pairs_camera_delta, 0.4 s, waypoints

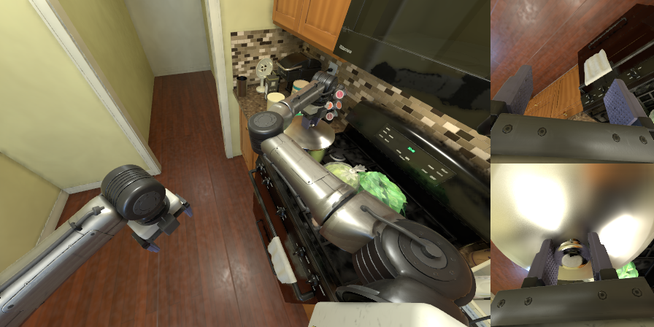R 288 -180 741, 1 64 77, 89 -36 28, 40. L -189 158 419, 0 64 77, 58 -63 52, 94. Base. Head -54 50. Camera 1655, 0 -64 -77

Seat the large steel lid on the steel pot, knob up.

R: position x=+0 y=+3 z=+3 grip=-10 | L: position x=+0 y=+0 z=+0 | base forward=+0 left=+0 turn_left=+0.0
